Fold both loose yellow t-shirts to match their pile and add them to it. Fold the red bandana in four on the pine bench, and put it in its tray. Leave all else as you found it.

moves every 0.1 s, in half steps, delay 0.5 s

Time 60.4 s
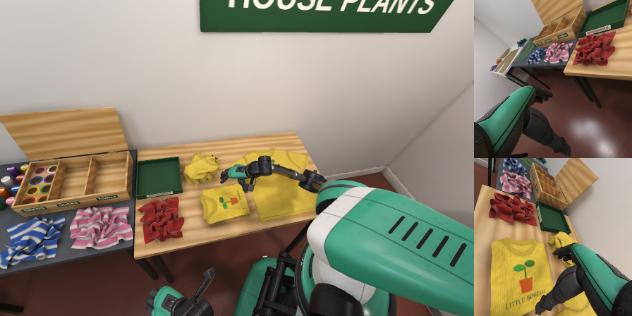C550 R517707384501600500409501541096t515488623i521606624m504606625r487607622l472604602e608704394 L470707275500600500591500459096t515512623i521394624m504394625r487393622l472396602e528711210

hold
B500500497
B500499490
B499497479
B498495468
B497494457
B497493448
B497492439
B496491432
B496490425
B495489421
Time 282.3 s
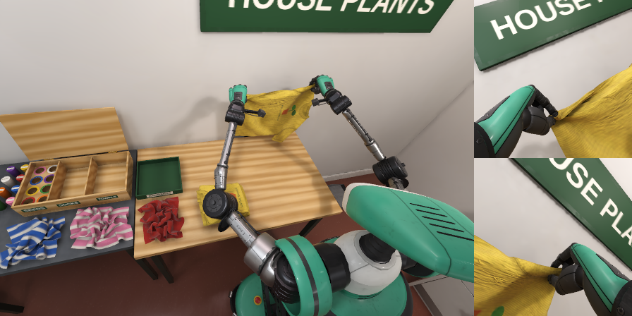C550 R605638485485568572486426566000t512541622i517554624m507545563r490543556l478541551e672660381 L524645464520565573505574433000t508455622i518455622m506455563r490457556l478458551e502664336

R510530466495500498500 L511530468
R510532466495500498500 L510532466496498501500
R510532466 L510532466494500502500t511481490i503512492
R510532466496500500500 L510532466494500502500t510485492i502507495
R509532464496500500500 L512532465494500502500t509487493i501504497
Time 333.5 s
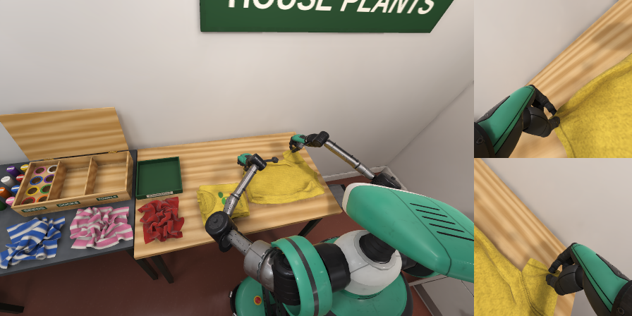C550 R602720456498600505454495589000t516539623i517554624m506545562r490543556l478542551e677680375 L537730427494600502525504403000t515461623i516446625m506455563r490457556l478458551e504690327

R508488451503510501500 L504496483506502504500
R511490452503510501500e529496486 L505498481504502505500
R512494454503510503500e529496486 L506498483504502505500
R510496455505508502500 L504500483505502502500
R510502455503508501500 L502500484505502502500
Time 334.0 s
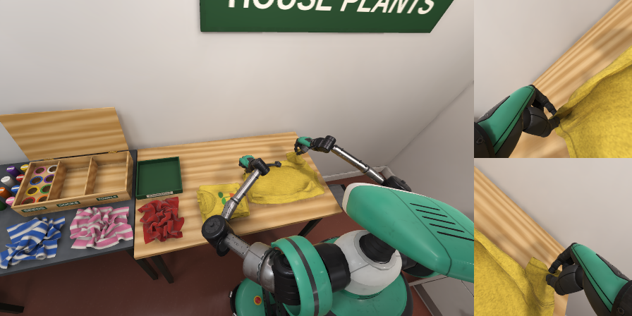C550 R605713445497600509462490592000t516539623i517554624m506545562r490543556l478542551e686680371 L538728423490599508524510404000t515461623i516446625m506455563r490457556l478458551e501690323

R510504455503508501500 L505500485508502503500
R510512455504508500500 L505504485508502503500
R510518455504508500500 L504506483508502503500
R508522456504508500500 L505504485507502501500
R509526458504508500500 L505506485507502501500
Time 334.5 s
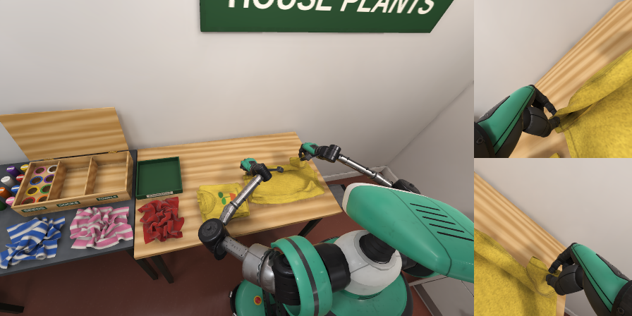C550 R607711434496599514471486595000t515539623i517554624m506545562r490543556l478542551e693680367 L539728418487598512522515404000t515461623i516446625m506455563r490457556l478459551e499690320

R510530460504508500500 L501508487508502503500
R508530462503508501500 L503510486508502503500
R506528467503508501500 L504510488508502503500
R506528472504508500500 L502508488507502501500
R506526476 L501508491505502502500
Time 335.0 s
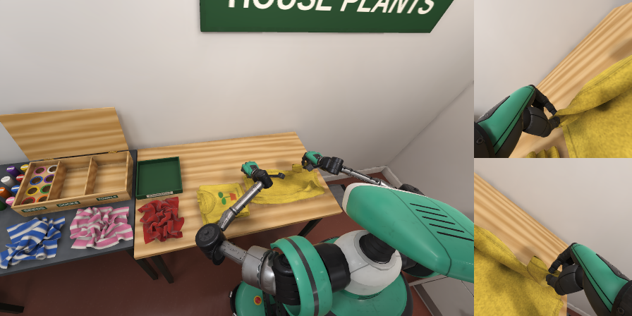C550 R610714423496598518478482596000t515539623i517554624m506545562r490543556l478542551e698682363 L540728415485597519520522405000t515461623i516446625m506455563r490457556l478458551e497692316

R504526479502504499500e508502493 L501510491
R503526481e506502493 L503508492504502500500
R504526483500502500500 L501508493504502500500
R504528483500502500500 L501510493
R503526486 L501508493503500501500
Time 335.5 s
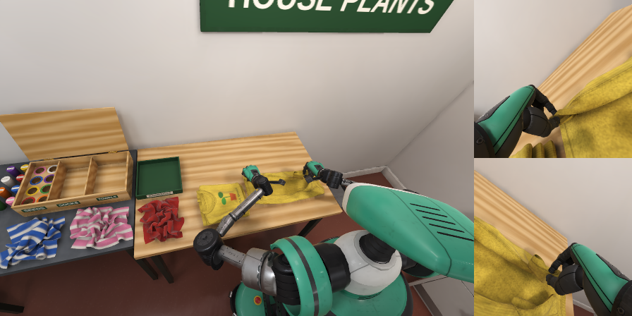C550 R612721414496598522485478596000t515539623i517554624m506545562r490543556l478542551e701686359 L540730412483595526518529406000t515461623i516446625m506455563r490457556l478458551e495693312

R502528488502502499500 L501510493504500500500
R501526491503502501500 L500510494504502500500
R501518493 L500508496503502501500
hold
hold
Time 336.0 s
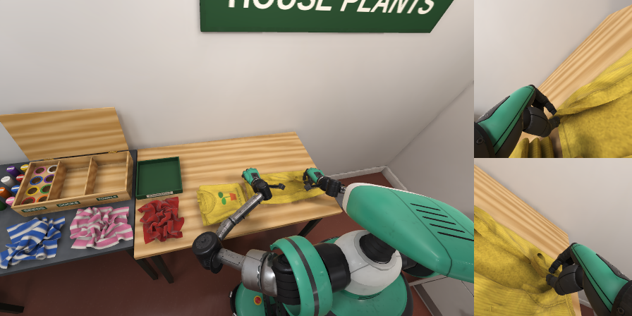C550 R613728409497597523487477596000t515539623i517554624m506545562r490543556l478542551e702687356 L540733410483594529517532407000t515461623i516445625m506455563r490457556l478458551e495694309

hold
hold
R503500497499498498500 L499498498
R506500493497494499500 L500498494
R507500491497490499500 L501498491
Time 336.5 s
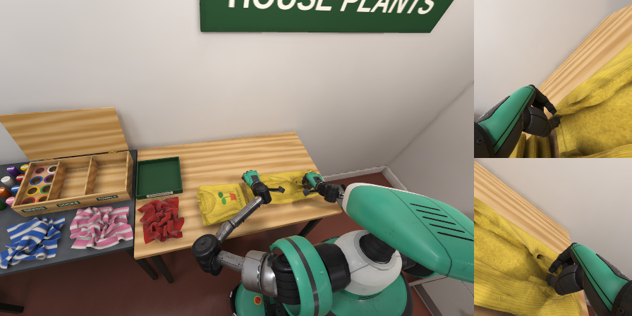C550 R613733407497597524488475596000t515539623i517554624m506545562r490543556l478542551e702689355 L540735409482593532516534407000t515461623i516445625m506455563r490457556l478458551e494695307

R509498490498490501500 L504500488
R510500487498490501500 L504500488
R510500487497490499500 L502500488
R508500488497490499500 L501500491
R507498491497490499500 L501500491
R507500495498494501500
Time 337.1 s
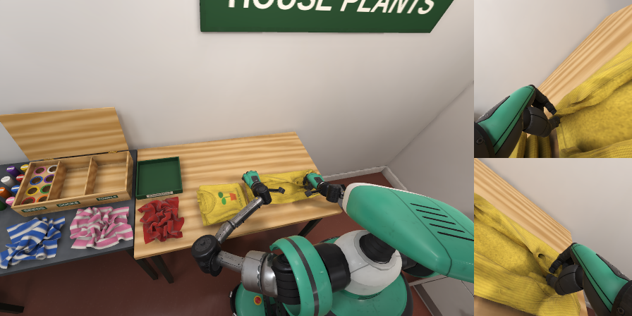C550 R614733406497597523483477596000t515539623i517554624m506545562r490543556l478542551e704688354 L541735408482593532516534407000t515461623i516445625m506455563r490457556l478458551e494695307

hold
hold
hold
hold
R500498500497498499500 L502498499496500500500i502512496
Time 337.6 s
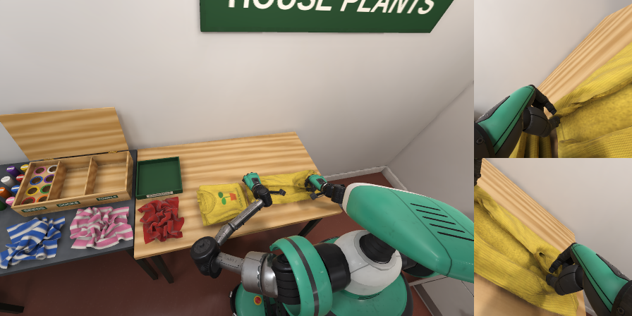C550 R616733403495598520475479595000t515539623i517554624m506545562r490543556l478542551e708684351 L541735405482593532516534407000t515461623i516445625m506455563r490457556l478459551e493695305

R499498498495498498500 L502498499493500499500t501490497i502511496
R499500498495498498500t501507498i501493498m500500502r500499502l500499501 L500498500490500497500t501493498i501508497m500500502r500501502l500500501
R501500497495498498500t500499500i499501500m500498506r500499504l500499503 L499500498490500497500t501500500i500500499m500501505r500502506l500501503
R501500497493496499500t500494501i499507501m500499508r500497507l501498507 L501498497490500497500t500506501i499494500m500503508l501502507e496490512
R503498497493496499500i498507501m500499506r500498508 L501498497491500499500t500505501m500501509
R502498495493498499500t500492501i499509501 L500498496489500500500t500509501i499491501r500500502
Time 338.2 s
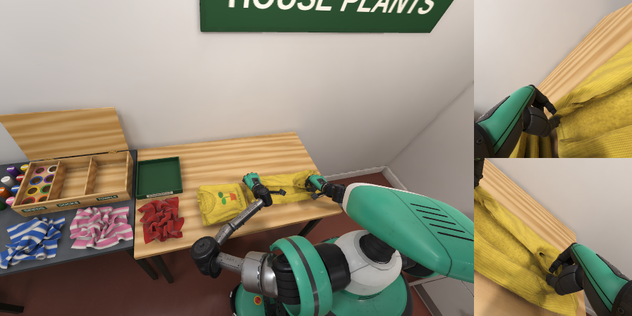C550 R616733403495598519474480595000t515539623i517554624m506545562r490543556l478542551e709684351 L541735405483594530516533407000t515461623i516445625m506455563r490457556l478458551e493695305

R502498495495498498500t499495501i499504501m500500502r500500502l500500502 L502498495490500497500t500504501i499496501r500500502l500501502
R500498494495498498500t500494500i500505500m500500502r500500501l500500502 L501498493490500497500t500506500i499495500m500500502r500500502l500500502
R501498493495498498500t500498500i500502500m500500502r500500501 L501498493490500497500t500502500i500498500r500500502
R501498493493496499500t500496500i500504500m500500502 L501498493490500497500t500505500i500495500r500500502
R501500493493496499500t500498500i500502500m500500502 L502498495490500497500t500501500i500498500r500500502
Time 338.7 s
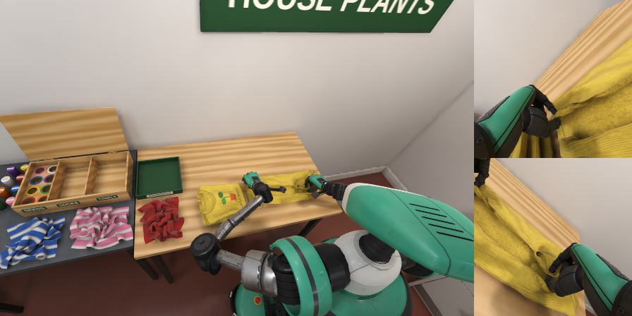C550 R617733402496599514472486595003t515534624i516560625m506544570r490540564l479539558e709683352 L541735404484596522516525404002t515466624i516441625m507457572r490459562l479461557e493693308

R501500493493498499500t500495500i500505500 L502498495489500500500t500505500i500495500
R501498493495498498500 L501498493489500500500
R503498490494496496500 L503498490488500498500
R504498488492494497500 L503496490486502497500
R505496485492492497500 L504492488486504497500
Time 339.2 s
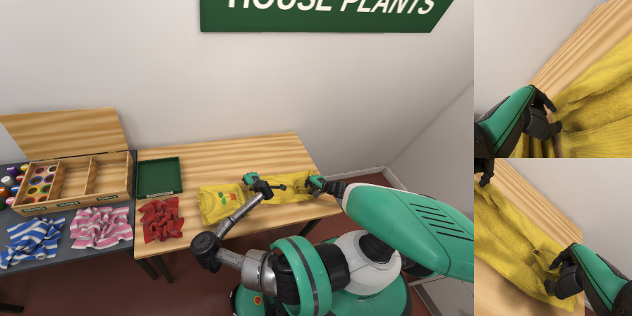C550 R617733400497600508469491595012t515528624i515566626m506544573r490540566l479539560e709682352 L542735402486598514517516403012t515473625i515434625m507457575r490459565l478461560e493692309

R505496485492492497500 L505490485486504497500
R504496483492492497500 L506490483486502497500
R505494485490492497500 L507488484484502498500
R502492488492492497500 L506486487484504498500
R501492493492492497500 L504484490486504497500
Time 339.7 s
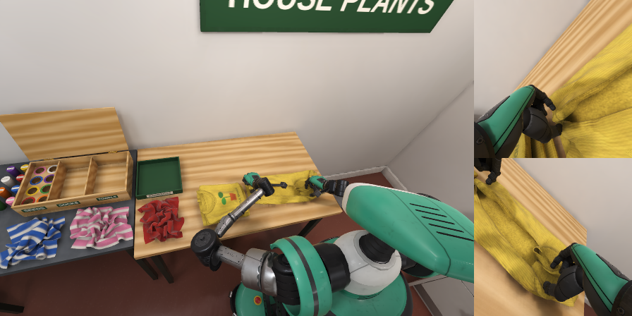C550 R618733397500600502466498594018t515524624i516570626m506544574r490540566l479539560e710681352 L543734400487599503516505401018t515476625i515430625m507457575r490459566l479461560e493691311

R501490497497488499500 L503484490492506497500
R504484500501484502500 L505482491499508496500
R505476502503482503500 L507476491505508496500
R506470504505482502500 L508472493505508496500
R507464508505482502500 L509470494504508494500
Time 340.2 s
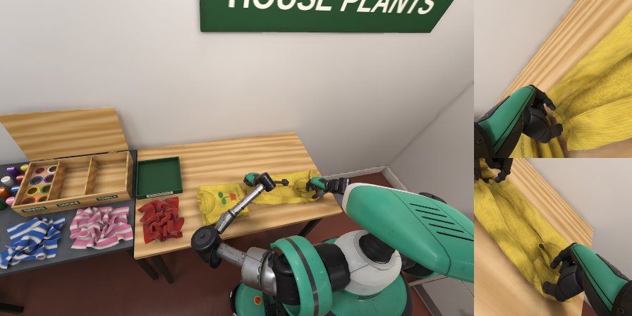C550 R619732394502600495459505591018t515524624i516570626m506544574r490540566l479539560e711679352 L544731396489599491512492401018t515476625i515430625m507457575r490459566l479461560e494690313

R509458511503482503500 L510468498504508494500
R510454515503482503500 L510464498505508496500
R510454515503482503500 L510464498503508497500
R506470509 L508476499
R501488504 L504490500501502497500
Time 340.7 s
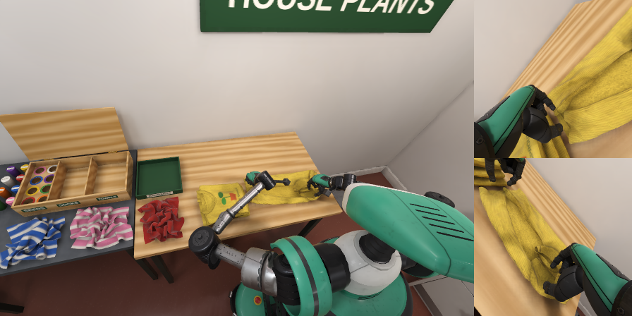C550 R620726394502600497447503585018t515524624i516570626m506544574r490540566l479539560e714675350 L546726394492599492506492400018t515476625i515430625m507457575r490459566l479461560e492688312

R500500500500500500500
hold
hold
R508508493500502500500t500499500i499501500
R516516485500504500500t500498500i499502500
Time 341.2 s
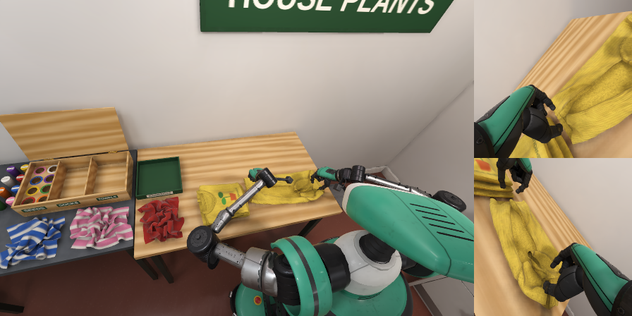C550 R622717397500600500436500577018t515524624i516570626m506544574r490540566l479539560e717669348 L548718393495600495500495400018t515476625i515430625m507457575r490459566l479461560e491686312

R520520479500506500500
R518518480500506500500t500498500i500502500
R517520483500506500500t500498500i500502500
R514520488500506500500t500498500i500502500
R511520491500506500500t500498500i500502500
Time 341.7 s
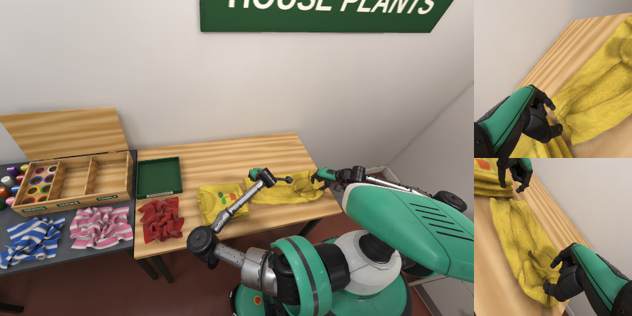C550 R623718397500600500437500577019t515523624i515570626m506544574r490540566l479539560e718668348 L548718394495600495500495400018t515476625i515430625m507457575r490459566l479461560e491686312

R508520493500506500500
R505520496
R504522499
R502522499
R502522499
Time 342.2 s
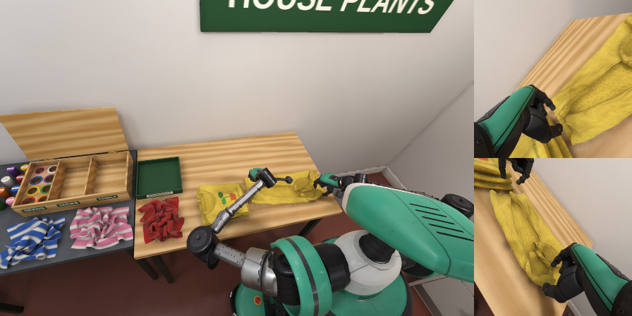C550 R627723392500600500441500581023t515521624i515573626m506544574r490540566l479539560e721666343 L548718393495600495500495400018t515476625i515430625m507457575r490459566l479461560e491686312

R502520499
R502520499
R500522500
R500522500
R500514500
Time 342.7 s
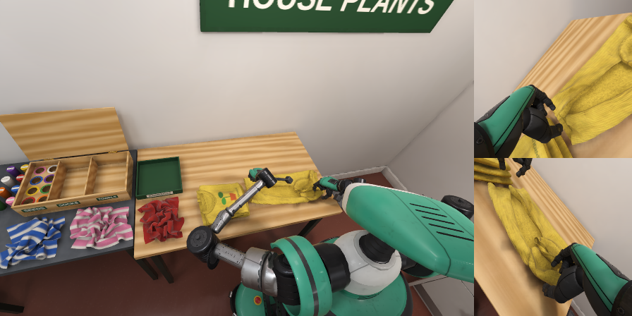C550 R628729392500600500443500582024t515520624i515574626m506544574r490540566l479539560e721666342 L548718394495600495500495400018t515476625i515430625m507457575r490459566l479461560e491686312

hold
hold
hold
hold
hold
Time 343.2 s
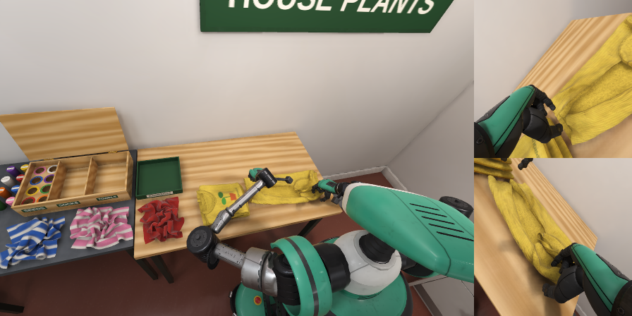C550 R628734392500600500443500582024t515520624i515574626m506544574r490540566l479539560e721668342 L548718394495600495500495400018t515476625i515430625m507457575r490459566l479461560e491686312

Rt500501500i500499500
Rt500503500i500496500
Rt501508499i501492499m500500498r500500498l500500498
Rt500501500i500499500m499500500r499500500l501500500
Rt500505499i500495499m500500499r500500499l500500499
R498500501t500500501i500499500m500500501r500500501l500500501
hold
Rt501505499i501494499m500500499r500500499l500500499
Rt500501500i499500500m500500501r500500501l501500500
Rt500505499i500496499m500500499r500500499l501500499
R500498500t499500501i499501501m500500501r500500501l500500501
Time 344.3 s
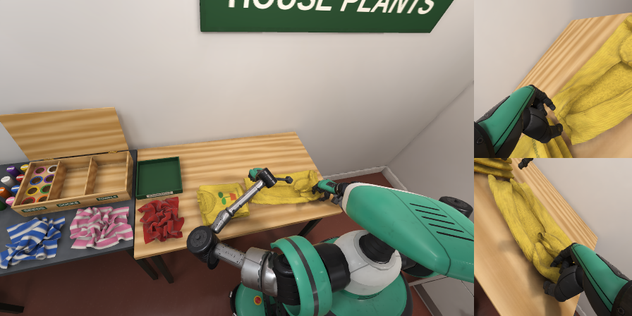C550 R628734392500600500443500582018t515524624i515570625m506544573r490540565l479539559e721669342 L548718394495600495500495400018t515476625i515430625m507457575r490459566l479461560e491686312

Rt500502500i500498500
Rt501507499i501493499m500500498r500501498l500500498
R500500500t501514496i502486496m500500497r500500497
Rt501511497i502489497
Rt500509498i501492498m500500497r500500497l501501497
Rm500500497r500500497
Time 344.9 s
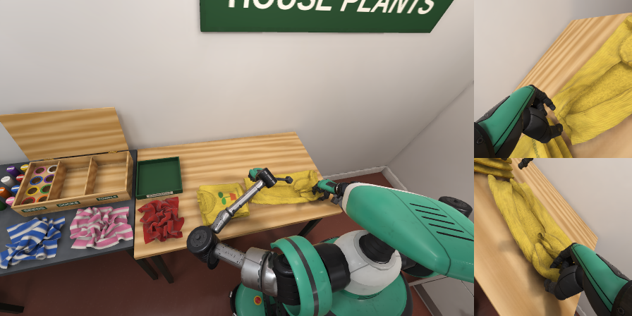C550 R628734392500600500443500582011t515529624i515566625m506543573r490540566l479539559e721669342 L548718394495600495500495400018t515476625i515430625m507457575r490459566l479461560e491686312

Ri500494499m500500497
Rt500507498i501493498m500500497r500500497l500500498
Ri501492498m500500497l500500498
Rt500508497i501492497m500500497r500501497
Ri501491497m500500497l500501498
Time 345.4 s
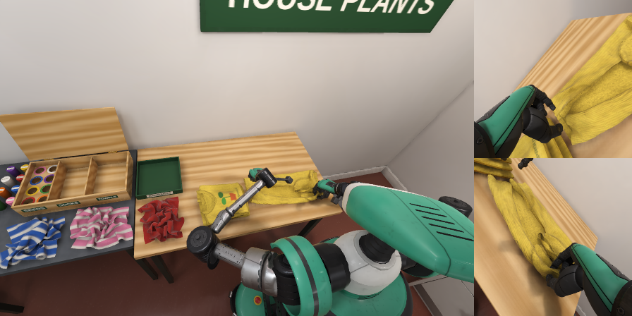C550 R628734392500600500443500582000t516539622i517556623m507544570r490540562l479540556e721669342 L548718394495600495500495400018t515476625i515430625m507457575r490459566l479461560e491686312

Rt501509497r500501498
R499500503m500501498l500501498
Rr499501499
R500498500
Rr500501499
Rr500502499
